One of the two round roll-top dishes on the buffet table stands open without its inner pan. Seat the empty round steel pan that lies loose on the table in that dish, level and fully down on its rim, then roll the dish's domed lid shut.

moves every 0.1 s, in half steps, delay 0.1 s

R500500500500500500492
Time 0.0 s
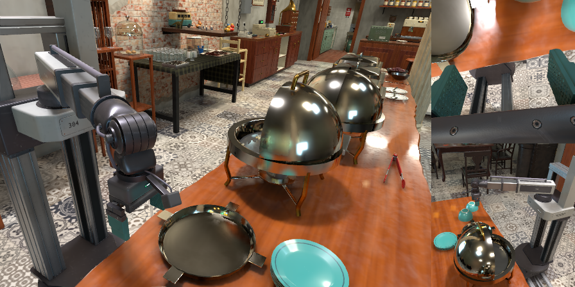C526 R467599363500600500449500414094e451551382

R500500508
R499500520500500500492
R500500544
R501500571500500500492
R502500592
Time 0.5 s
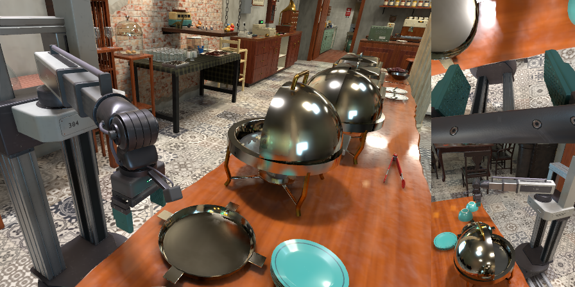C526 R467600368500600500449500414082e451551386

R501500606500500500492
R501500612
R501500612500500500492
R501500612
R501500609503500500494
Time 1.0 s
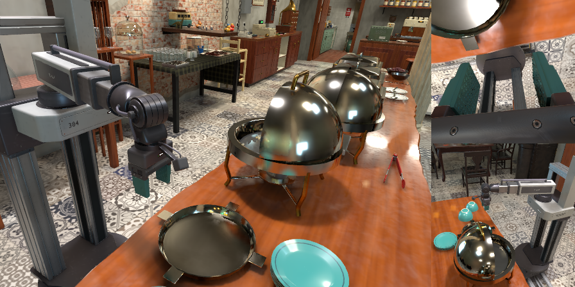C526 R467599394500600499449499414062e449551409

R501500600
R500500588
R500500566
R500500544
R502500523
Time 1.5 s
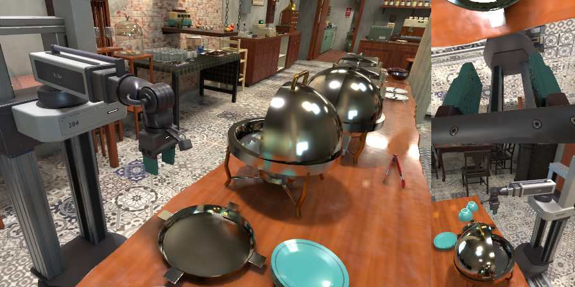C526 R467599416500600500449500414056e447551429

hold
hold
hold
hold
R500508500e499508501
R500520500e499520501
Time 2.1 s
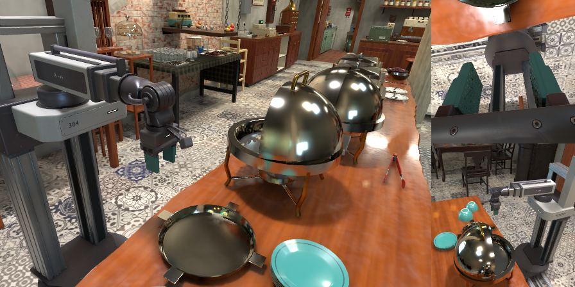C526 R467600417500600500449500414056e447551431

R500534500e499534501
R500548500e499542501
R500558500e499548501
R500562500e499550501
R500562500e499548501
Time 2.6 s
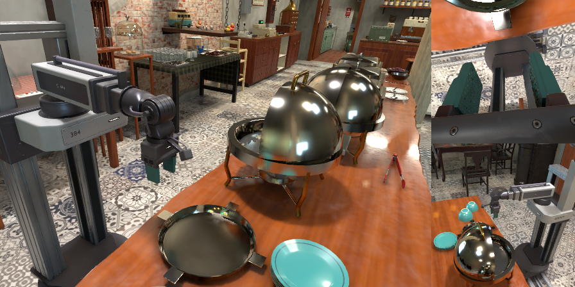C526 R467609417500600500449500414056e447559431

R500560500e499548501
R500562500e499550501
R500564500e499548501
R500562500e499548501
R500562500e499548501
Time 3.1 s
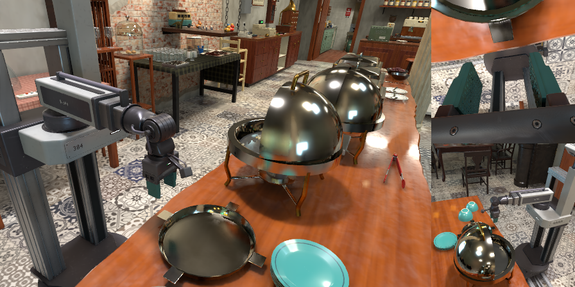C526 R467621417500600500449500414056e447571431

R500562500e499550501
R500562500e499548501
R500560500e499548501
R500556500e499548501
R500546500e499546501
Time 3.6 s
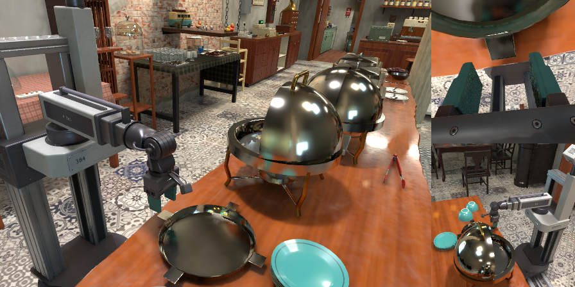C526 R467634417500600500449500414056e447584431

R500530500e499530501
hold
hold
hold
R500502500
R500516500e499516501
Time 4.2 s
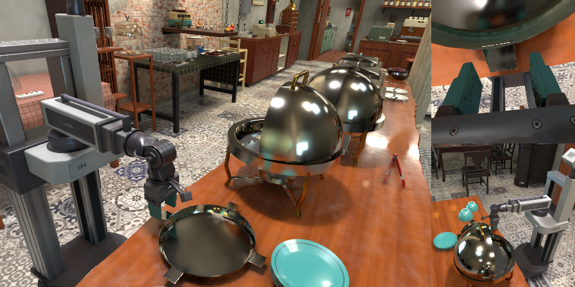C526 R467639417500600500449500414056e447590431

R500530500e499530501
R500540500e499540501
R500534500e499534501
hold
hold
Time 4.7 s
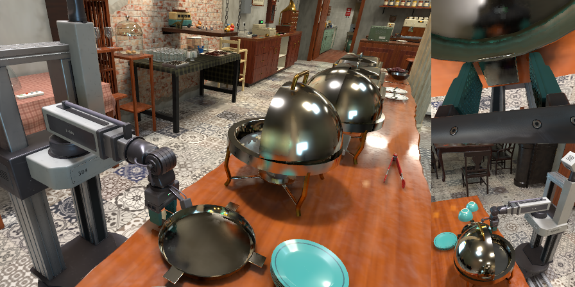C526 R467645417500600500449500414056e447597431

hold
R500500500
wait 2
R500500500499500499492
R501500501
R501500501500500500492
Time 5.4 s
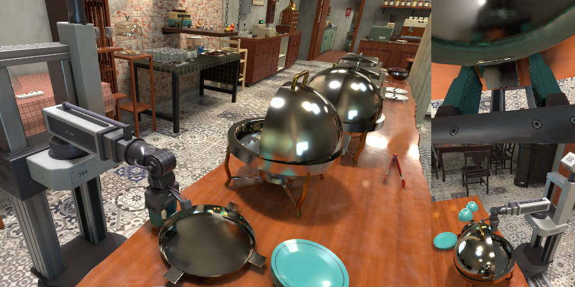C526 R467646417500600500449500414056e447597432

hold
hold
R500500500500500500492
hold
R500500500500500500492
hold
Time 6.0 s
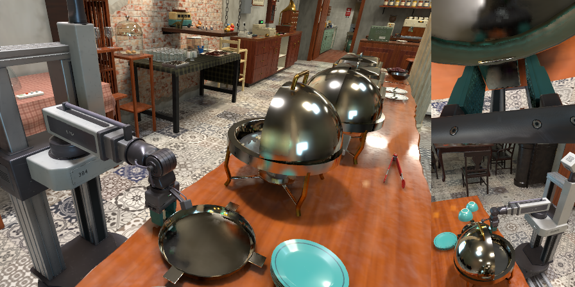C526 R468646418500600500449500414048e447597432

R500500500500500500492
hold
R500500500500500500492
hold
R500500500500500500492
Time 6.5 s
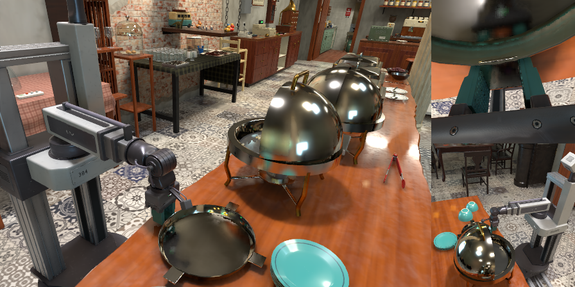C526 R468646418500600500449500414036e447597432

hold
R500500500500500500492
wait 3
R500494500
R500488500e500488500
R500478500e500478500
R500472500e497472503
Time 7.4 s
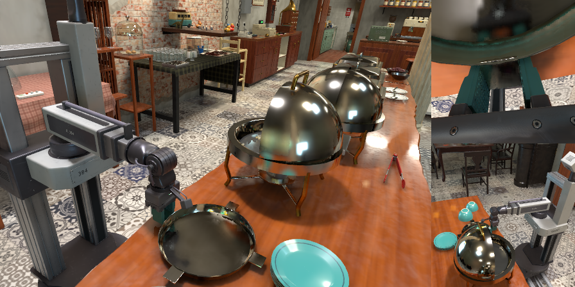C526 R467645418499600501449500414036e447596431

R500460500e496464504
R500454500e496458504
R500448500496500496500e496452504
R500444500e496452504
R500438500e497450503
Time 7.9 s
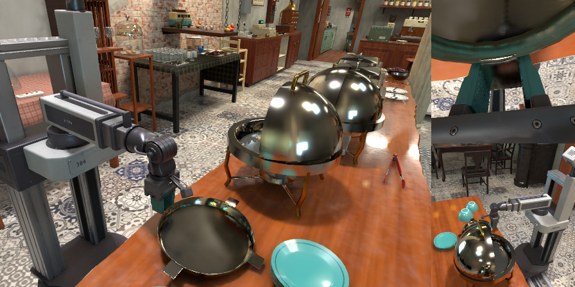C526 R467634418499600500449500414036e447587432

R500434500499500496500e499452499
R500436500501500499500e499452499
R500436500e500450500
R500434500499500499500e500450500
R500436500e496452504
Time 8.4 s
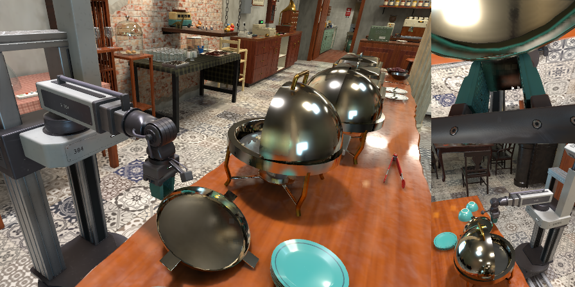C526 R467622418499600501449500414036e447574431

R500436500e497452503
R500434500497502497500e499452501
R500434500e499452501
R500436500e499450501
R500434500e500450500
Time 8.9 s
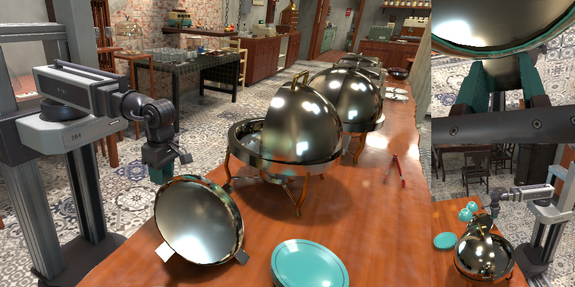C526 R467609418500600500449500414036e447562432

R500436500e500452500
R500434500e500452500
R501434499e501452499
R500436500e500452500
R500436500e500452500
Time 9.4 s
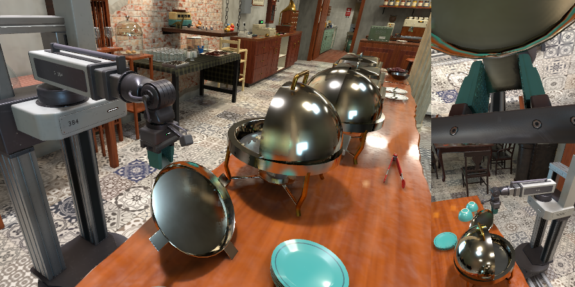C526 R467597418500600500449500414036e447549432

R500434500e500450500
R500434500e500452500
R500434500e500452500
R500434500e500452500
R500436500e500450500
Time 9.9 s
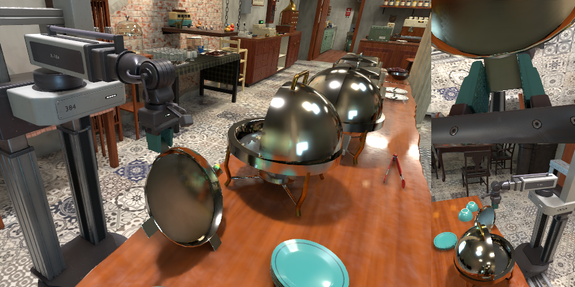C526 R467584418500600500449500414036e447537432

R500434500e500452500
R500434500e500450500
R500434500e501450499
R500434500e501450499
R500436500e501452499
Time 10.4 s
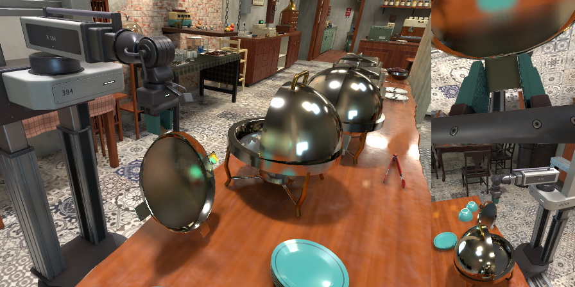C526 R467572418500600500449500414036e447524432

R500434500e501452499
R500436500e501450499
R500436500e501452499
R500436500e501452499
R500438500e501452499
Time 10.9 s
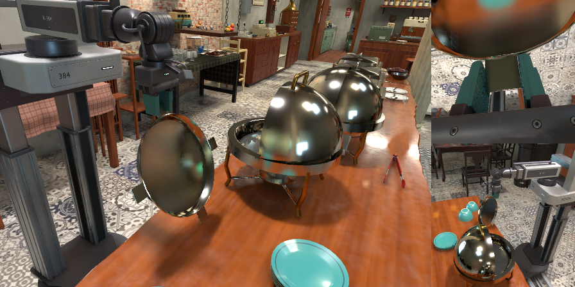C526 R467559418500600500449500414036e447512432

R500444500e501450499
R500452500e501456499
R500462500e501466499
R500476500e501478499
R500488500
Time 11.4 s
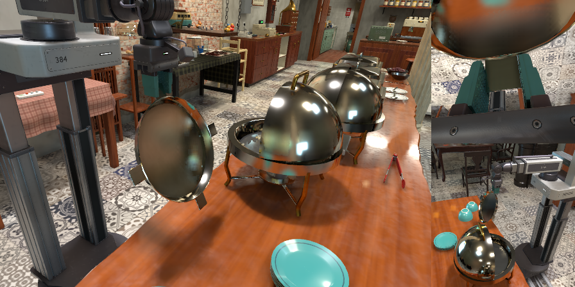C526 R467548418500600500449500414036e447500432

R500494500
hold
hold
hold
R505500506499502496500
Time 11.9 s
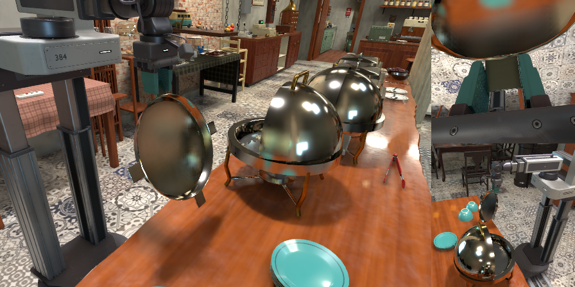C526 R467547418500600500449500414036e447498432

R512500513497504494500
R523500528493510490500
R533498538491516484500
R543496548488520478500
R547492552485522476500
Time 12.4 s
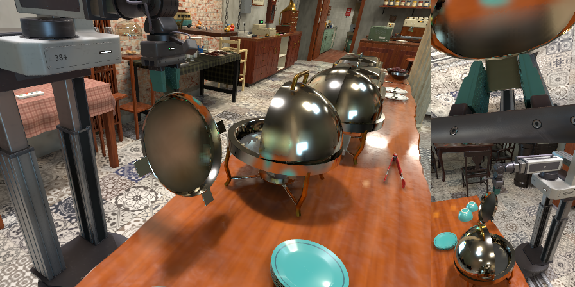C526 R473547423507600494441500419036e448499437

R549490555481524474500
R549486555478522474500
R548482554477520472500
R544478552474520472500
R541474552473516471500
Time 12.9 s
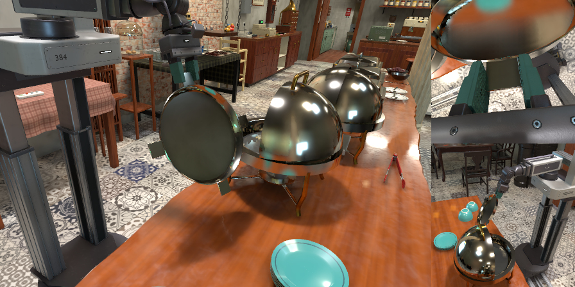C526 R485544436523594474426499432036e450499455

R540470553471514472500
R538464555470510471500
R538460555468508472500
R535456555467504474500
R533452552467502474500
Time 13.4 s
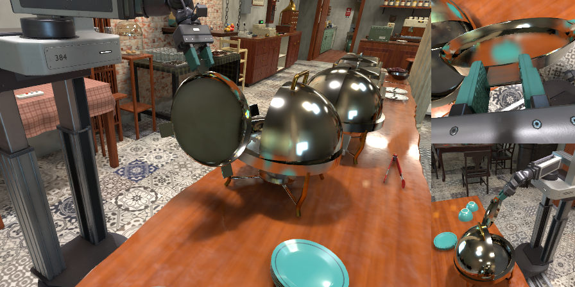C526 R494537449537578450419500441036e451499474

R527448549464500474500
R521444549464500474500
R522442556465500475500
R529442566470498477500
R546460578479492484500
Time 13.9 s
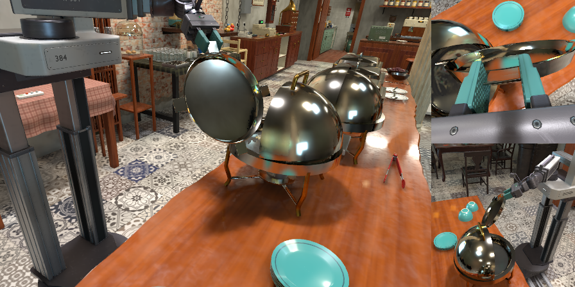C526 R500525462549552430418500442036e452499491

R563478587489486491500
R578492588496478496500
R585496587497472497500
R587496586497466497500
R588498582497464500500
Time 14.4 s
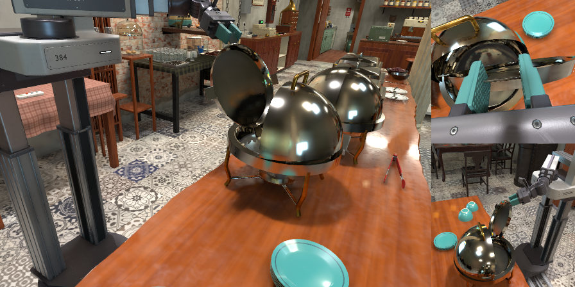C526 R518521483563545437429501430036e462499506

R589504559500468503500
R585514535505476509500
R565530507512486519500
R541546491518494527500
R519550488519500532500
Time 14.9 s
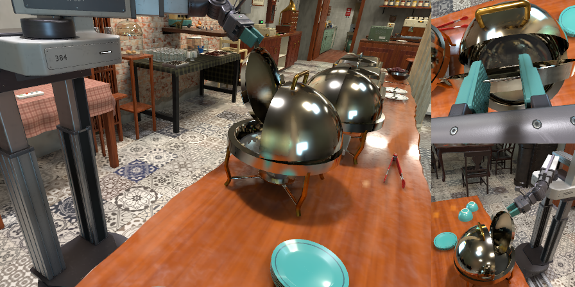C526 R537525494570554454445500417036e477499511

R503548494519500532500
R477534514516500523500
R453520528511500514500
R437510538505500509500
R437508541504500507500
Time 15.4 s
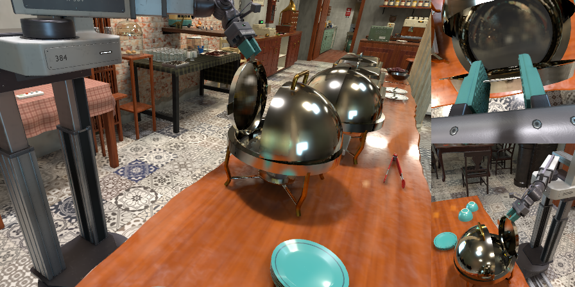C526 R533535496557573462445500417036e482499508

R437510541505500509500
R439516541508500512500
R441524539515500522500
R444532537519500529500
R448536535522500535500
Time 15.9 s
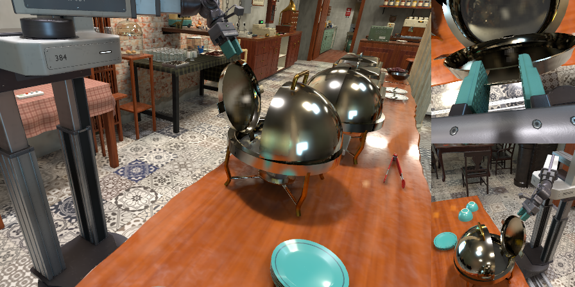C526 R518538506550580467445500417036e470499514

R450536534523500536500
R450534534523500536500
R451528533524500535500
R454524530524500537500
R461516526524500537500
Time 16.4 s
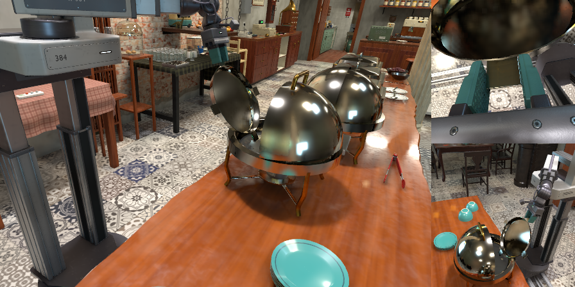C526 R506545514525595483445500417036e470499514

R470510520523500533500
R475506518519500529500
R484504512514500520500
R490502507510500513500
R494500503505500509500
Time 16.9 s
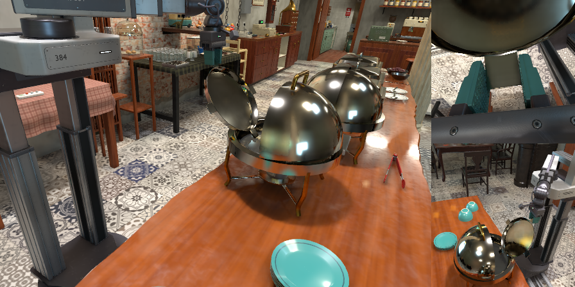C526 R500548518503600498445500417036e474499512

hold
hold
hold
R499504501e501506501
R499516501e501516501
R500530500e503532500
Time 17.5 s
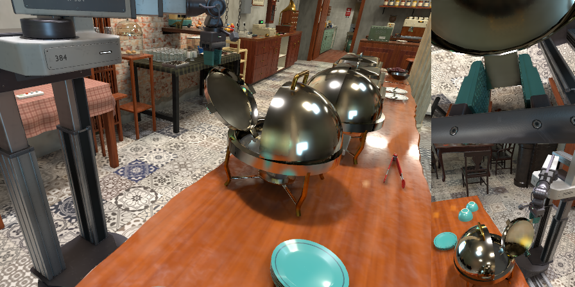C526 R499548519500600500445500417036e475499512

R500542500e501542499
R500552500e501546499
R500560500e501548499
R500562500e501550499
R500562500e501550499
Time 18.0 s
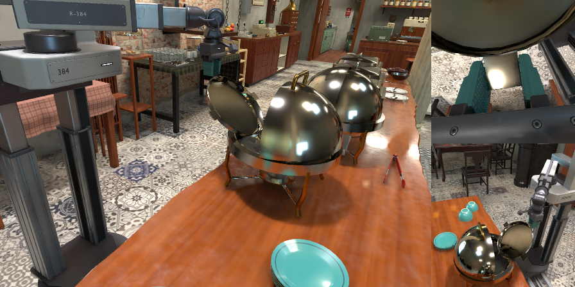C526 R499559519500600499445500417036e475509512

R500560500e501548499
R500562500e501548499
R500562500e503548497
R500560500e503548497
R500562500e503548497
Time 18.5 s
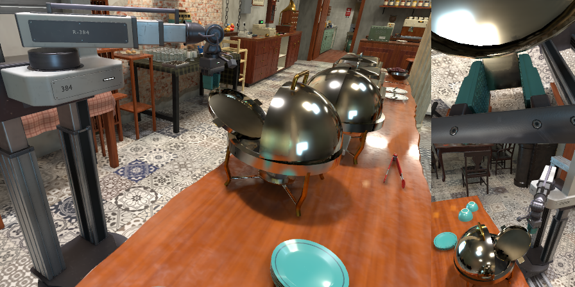C526 R499571519501600499445500417036e475521512

R500562500e504550499
R500562500e503550497
R500562500e503550497
R501562499e503550497
R503560500e504550499
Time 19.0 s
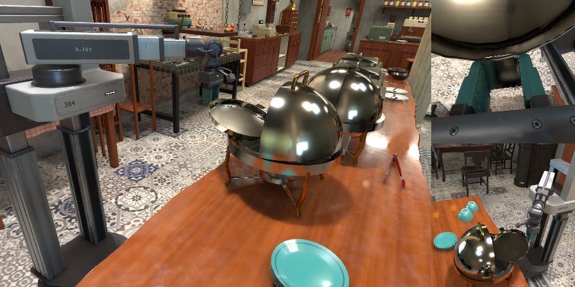C526 R499584519501600499445500417036e475534512

R500554500e504550499
R500542500e504542499
R500526500e503526497
hold
hold
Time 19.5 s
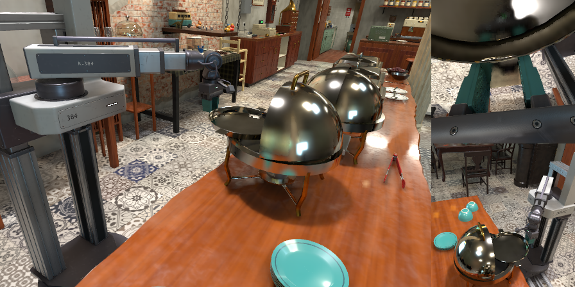C526 R499593519501600499444500417036e475544512

R500498500
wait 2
R507500496
R517500489
R534500481501502501500
R545500474
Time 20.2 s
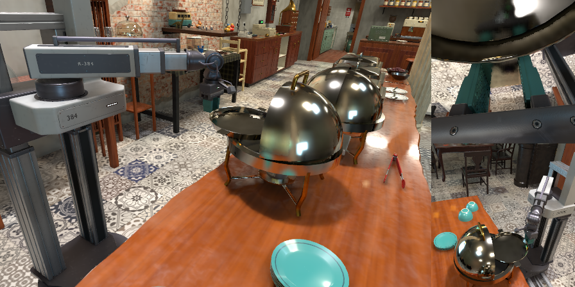C526 R501593518500600500445500417036e477545511

R553500469497502500500
R556500466
R556500466496502498500
R553500466
R548500469
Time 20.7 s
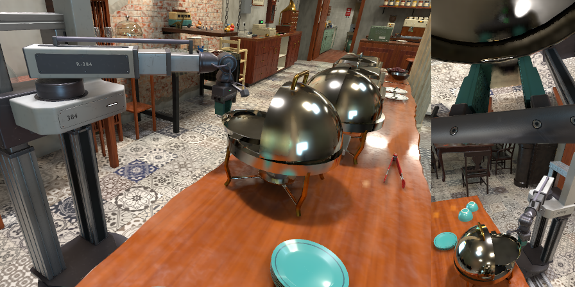C526 R513593511499600501444500417036e489545506

R540500473
R536500477496500496500
R532500478
R529500478
R529500478
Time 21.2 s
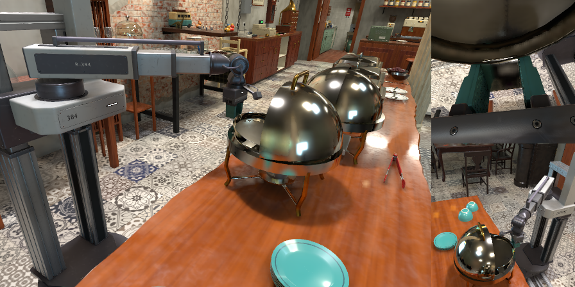C526 R523593504500600500443499418036e498545501

R527500480
R526500481
R520500486500500497500
R513500490
R506500495
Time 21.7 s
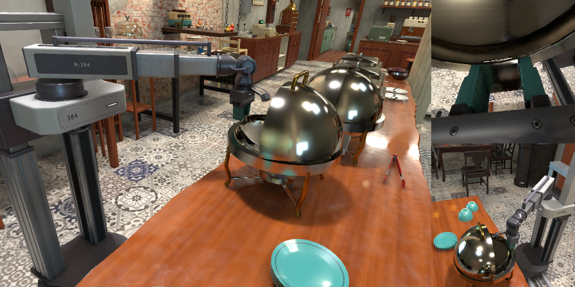C526 R529593500500600500443500418036e504545497

R503500497
hold
hold
R500504500
R500516500e504516499
R500530500e504530499
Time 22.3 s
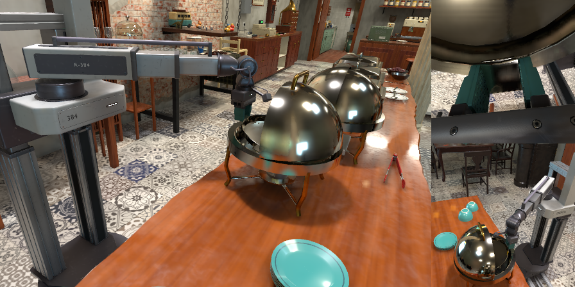C526 R530594499502600499443500418036e504545497

R500536500e507536496
R501528499501500504500e509528497
hold
hold
hold
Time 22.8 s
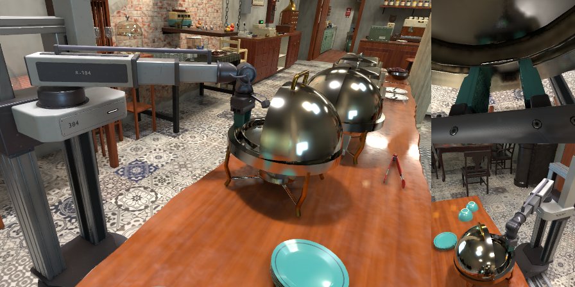C526 R530599499502600499444500417036e504551497

hold
R500502500503500503510
R500502500503500503506
hold
hold
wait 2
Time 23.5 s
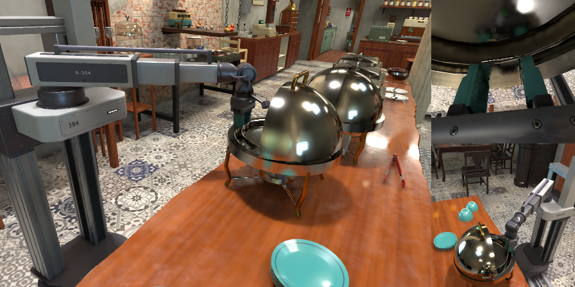C526 R530600499501600499444500417044e505551496

hold
R501500499
R506500497
R510500493
R513500490
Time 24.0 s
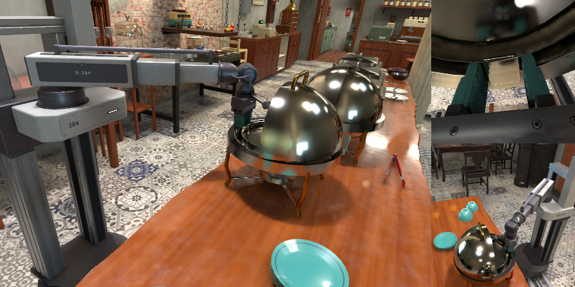C526 R530600498500600500444500417042e505551496

R514500489
R514500489
R513500490
R509500495
R506500497
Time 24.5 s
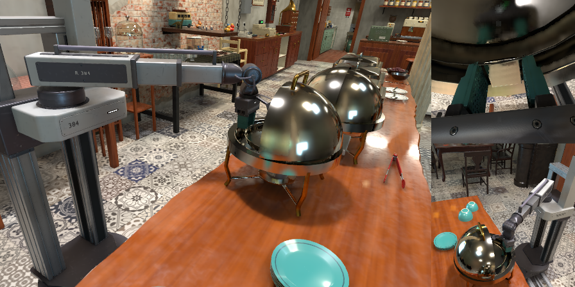C526 R534600496500600500444500417042e508551494

hold
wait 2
R500496500
R500484500e500484500
R500466500e500468500
R500450500e500454500
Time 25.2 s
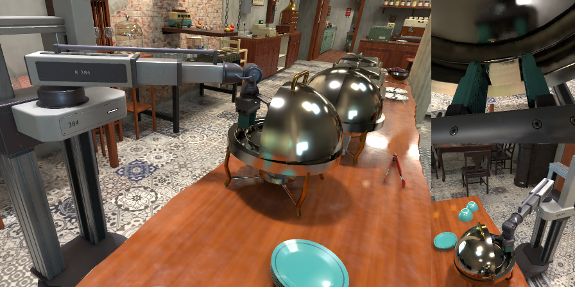C526 R534599496500600500444500417042e509550494

R500446500e500450500
R500450500e500450500
R500464500e500464500
hold
hold
